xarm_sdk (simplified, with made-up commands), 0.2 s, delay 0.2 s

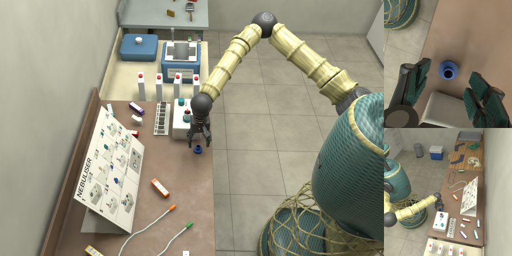R 692 -83 70, 1 0 -100, 96 26 1, 67. Base. Camera 574 826 1192, 11 -65 -75, -98 -19 2
arm.set_servo_cartesian([692.5, -83.2, 69.5, 179.6, -0.1, 105.3])
arm.set_gripper_position(506)
base.move(0.0, 0.0, 0.0)

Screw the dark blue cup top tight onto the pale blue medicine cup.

arm.set_servo_cartesian([692.6, -83.1, 56.0, 179.6, -0.2, 105.1])
